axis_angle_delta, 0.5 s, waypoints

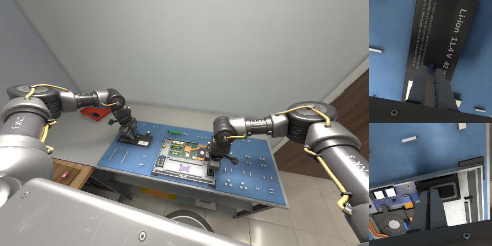R 422 -54 54, 0 0 -100, -100 -5 0, 3. L 497 445 57, 0 0 -100, 100 4 0, 13. Base. Head 14 48. Camera 127 19 692, 65 16 -74, 24 -97 0

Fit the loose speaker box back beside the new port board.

right position: -0.1 0.1 -0.8; rotation: 0.58 -0.72 0.37 0.4; gripper: 0.0
left position: 0.0 0.0 0.0; rotation: -0.35 -0.93 0.14 0.4
base: 0.0 0.0 0.0
head: -0.1 0.0
